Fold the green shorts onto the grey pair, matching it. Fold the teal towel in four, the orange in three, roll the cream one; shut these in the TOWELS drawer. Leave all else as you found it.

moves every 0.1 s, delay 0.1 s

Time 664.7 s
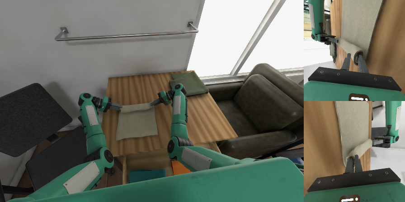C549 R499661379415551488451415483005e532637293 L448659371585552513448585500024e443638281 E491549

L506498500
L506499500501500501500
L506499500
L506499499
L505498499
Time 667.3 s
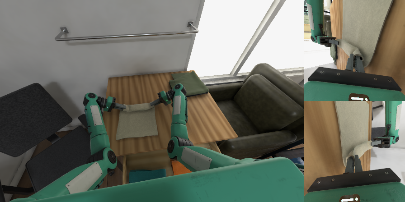C549 R499661379415551488451415483005e532637293 L454660372585551512448586502008e446638280 E491549

hold
L500499499500500500500
hold
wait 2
R501498498501499501500 L500497499502501500500
R501496498503498502500 L499496499504502499500
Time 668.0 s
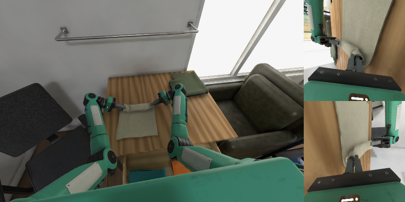C549 R499661379415551488451415483005e532637293 L454660372585551512448586502005e446638280 E491549

R502494498505497504500 L498494498506504498500
R503492497507496505500 L498492497508505497500
R503490497509495506500e509503501 L498490497510505497500
R503488497510494507500e516505500 L498489496512505496500
R504487497511494508500e519505500 L498488496513506496500e492502499
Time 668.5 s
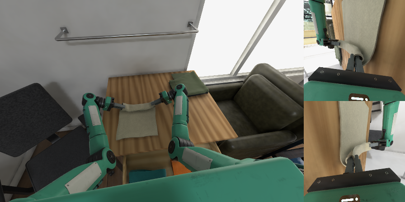C549 R500658378412547488458414472005e534637293 L453657371588547513452586516005e445638280 E491549

R504487497513494509500e519505499 L498488496514506496500e485503496
R503488496514494509500e519505499 L498488496515506496500e482504495
R503488496514494509500e518505499 L498488496516506496500e482505494
R503487496514494508500e513503500 L499488496516506496500e482504495
R502487495515494509500e512503499 L500488496517506496500e483504494
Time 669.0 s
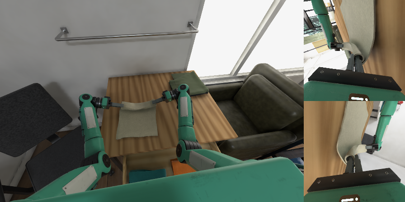C549 R502652377408536487475418448005e543641291 L452651370592537513461581543005e439640277 E491549

R501487495515495510500e514503498 L500487495517506495500e484503493
R501487495515495510500e517504498 L500487494517505495500e484503493
R502486495515496510500e520503498 L500486494518504494500e482504492
R502486494515496511500e521504498 L500485494518504494500e479504491
R502485493516496511500e513503497 L501485493518504494500e482503492
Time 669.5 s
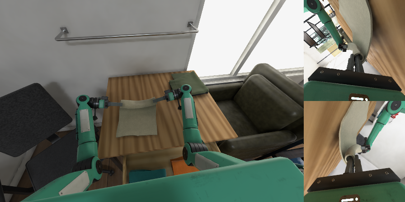C549 R503644374404523487495435424005e554644289 L452644367596523514474564572005e428644271 E491549

R502485493516497511500 L501485493518503494500e492502495
R501485494517497511500e501501497 L500485493519503494500e501501497
R501486493517498511500e509502497 L501486493519502495500
R502486493517498510500e509502497 L502486493520502496500
R502487493518499509500 L501487493520502497500
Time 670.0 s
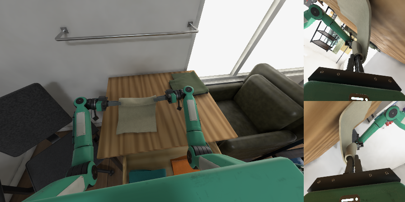C549 R503637371401508486510462408005e557645286 L452637364599509515483538591005e428645268 E491549

R501488493518499508500 L500488493520501497500e499502497
R500489492518499508500 L500489493520501498500e491502493
R501491493519499506500 L501491492520501500500e491502493
R501492493519500505500 L501493492519500501500
R502494493519500504500 L501493493519500501500
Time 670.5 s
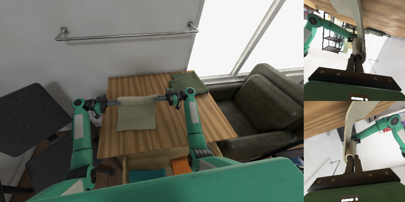C549 R504632368401501486514497401005e556647283 L452632361599501514486503599005e426647264 E491549

R502495493519500504500 L501494493520500502500
R502495493519500503500 L501495493520500503500
R501495493519500503500 L501495493519500503500
R501495492520500503500 L501495492519500503500
R501495492520500503500 L501495492519500503500
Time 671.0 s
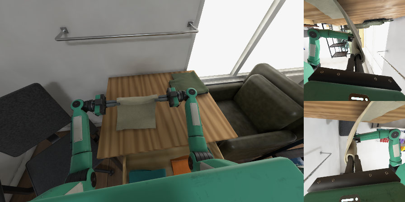C549 R504629365401500486513532406005e556648280 L453629357599500514487467594005e426648262 E491549

R501495492519500503500 L501496492519500502500
R501496493519500503500 L501496492520500502500
R502497493520500503500 L502496492520500503500
R502496493520500503500e512501497 L502496493519500503500
R501497493519500503500e514501497 L501497493519501503500
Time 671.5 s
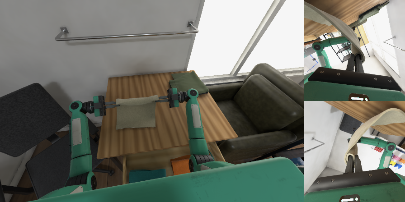C549 R505627361401500486511564424005e558649278 L453627354599500515489436576005e427649259 E491549

R501498493519500503500 L501498493519501503500
R501498494519500504500 L501498494519500503500
R501498494519500503500 L500498495519500502500
R501499495520500503500 L500499495520500502500e505501499
R501499495520500503500 L501499495520500503500
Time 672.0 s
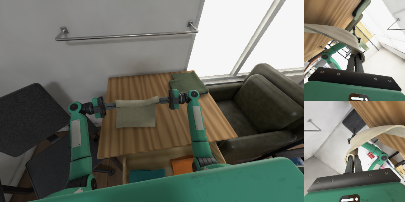C549 R505627359401499486507585448005e560650276 L454627351599500514493415552004e427650257 E491549

R501499495519500503500 L501499495519500503500
R501499495519500503500 L500499495519500503500e492501495
R501499495519500503500 L500499495519500503500e486501493
R500499495519500503500 L501499495519500503500e490501494
R500499495519500503500 L501499495519500503500
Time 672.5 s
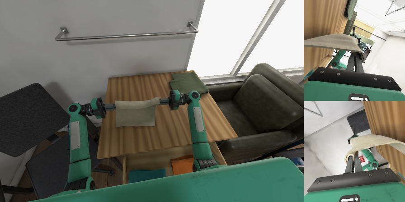C549 R506627356401499486502599485005e560651274 L454627349599500514498401515004e425651254 E491549

R501499495519500503500 L501499495520500503500
R502499495520500503500 L501499495520500503500
R501499496520500503500 L501499495519500502500
R501499496519500503500 L500499496519500502500
R500499496519500503500e496500499 L500499496519500503500
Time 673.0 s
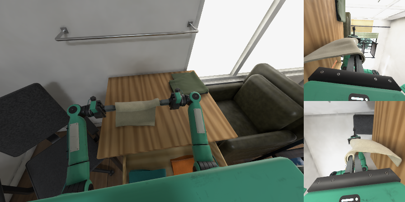C549 R506627354401499486496598521005e560651272 L454627347599500514503402479004e425651253 E491549

R501499496519500503500e496500499 L501499496519500503500
R500499496519500503500 L501499496519499503500
R501499496519500503500 L500499497520499503500
R501499497519500503500 L500499497519500503500
R501499498518500502500 L500499497517500502500
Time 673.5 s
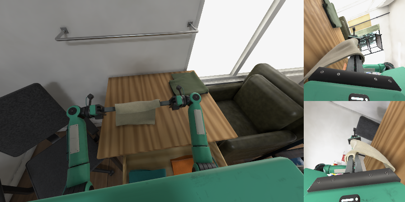C549 R506627353401499486492586550005e559652271 L454627346599500515508414449004e426652251 E491549

R500500498516500502500 L500499498516500502500
R500499498512500502500 L500499498513500502500
R500499498509500502500 L500499499509500502500
L500499499505500501500
R500499499502500500500
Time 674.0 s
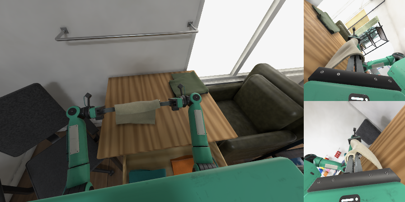C549 R506627352401499486489570571004e559652270 L454627345599500514510430429004e426652251 E491549

hold
hold
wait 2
R500500499503500501500 L500499499503500500500
R498500498506500501500 L498500498506500501500
R496500498510500501500 L496500498510500502500e501500502
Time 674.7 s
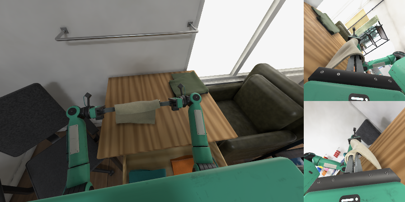C549 R506627352401499486489567574004e559652270 L454627345599500514510433426004e426652251 E491549

R495500498513500502500 L494501498513500502500
R494501499515501503500 L494501499515500502500
R493501499517501503500 L493501499516500502500
R492501498518500502500e493499500 L493501498517500503500
R492502498518500502500e493499501 L493502498518500503500e489499498
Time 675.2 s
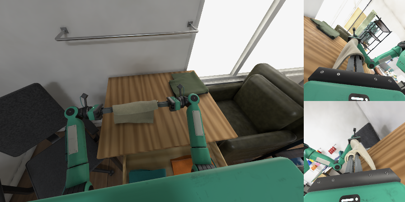C549 R503628352401500486487545589004e557652269 L451628345599500514512455412004e425652251 E491549

R493502499517500503500e495500501 L493503499518500503500e483499496
R494502499517500503500e496500501 L494503499517500503500e487499498
R495502500518500502500 L495503499517500503500e494499500
R496503500518500501500 L495503500518500503500
R496505501518500500500 L495504501518500505500
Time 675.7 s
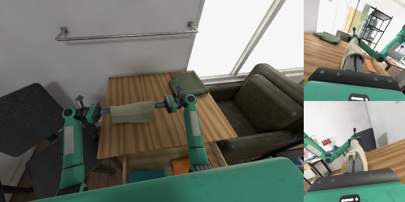C549 R499629352401500486486514598004e555652270 L448630345599500514514486402004e420651250 E491549

R496506501518500500500 L496505501517500506500
R496506502518499499500 L496506502517500507500
R496507502519499498500 L497507502517501507500
R497507503519499498500 L497508503517501507500
R498508503518499498500 L498508503517501507500
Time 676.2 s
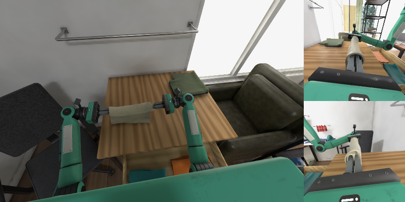C549 R497633353401506486485484598004e556652271 L446633346599506514513516402004e418650251 E491549

R499509504518499498500 L499508504517502508500
R500510505518498498500 L500510505516502508500
R500511505518497497500 L500512505516502509500
R499512506518497496500e503497508 L500512506516502509500
R499513506519497495500e502497508 L499513506517503510500
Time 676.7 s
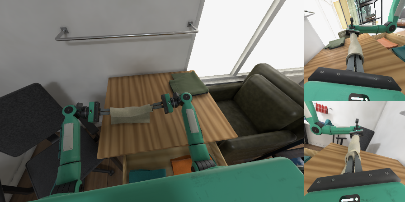C549 R496638356402515486480454586004e559651273 L445639349598516514505546411004e415649253 E491549

R499514506519497495500 L499514506516504510500
R499514506518496496500 L499514507516504510500
R499513507518495496500 L500513507516504510500
R499512507518495496500 L500513506516505509500
R500512506518495496500 L500512506516506509500
